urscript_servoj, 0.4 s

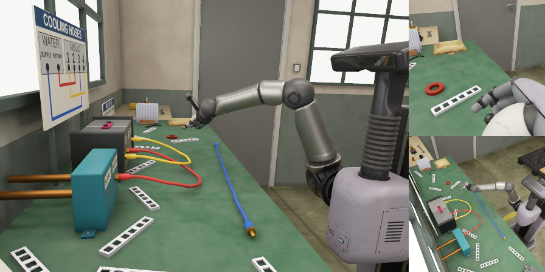R joints 160 -1 -39 94 129 38 -33, 463 -522 962, 62 -48 -62, -61 -79 1, 23, tips 13 14 104, 13 64 106, 5 37 62, -9 34 55. Torso joints 502. Base. Camera 565 587 1184, -14 -96 -23, -99 14 4
servoj([2.7860, -0.0238, -0.6811, 1.6412, 2.2438, 0.6574, -0.5749])
rq_move(181)
set_thumb([0.013, 0.014, 0.104])
set_index([0.013, 0.064, 0.106])
set_middle([0.005, 0.037, 0.062])
set_ring([-0.009, 0.034, 0.055])
set_torso([0.502])
set_base([0.000, 0.000, 0.0000])

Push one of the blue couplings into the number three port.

servoj([2.7235, -0.0550, -0.8048, 1.7391, 2.2773, 0.8106, -0.3797])
rq_move(182)
set_index([0.012, 0.064, 0.106])
set_base([0.000, 0.000, 0.0004])
